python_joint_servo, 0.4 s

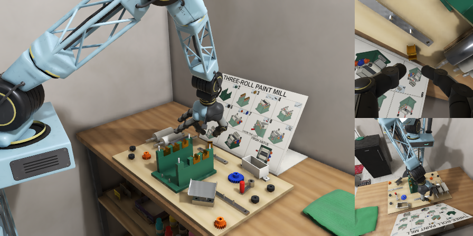R joints 29 52 39 112 -34 14 -109, 724 111 98, 22 35 -91, -74 67 8, 26, tips 0 -26 176, 30 124 157, 0 23 178, -30 125 157. Torso joints 578. Base. Camera 84 -971 720, 39 83 -41, 89 -45 -6
arm.servo_j([0.515, 0.899, 0.685, 1.962, -0.601, 0.240, -1.911])
arm.gripper.move(0.026)
arm.move_thumb(0.000, -0.026, 0.176)
arm.move_index(0.030, 0.124, 0.157)
arm.move_middle(0.000, 0.023, 0.178)
arm.move_ring(-0.030, 0.125, 0.157)
torso.move(0.578)
base.move(0.000, 0.000, 0.000)

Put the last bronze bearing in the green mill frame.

arm.servo_j([0.702, 1.118, 0.872, 1.890, -0.567, 0.314, -2.313])
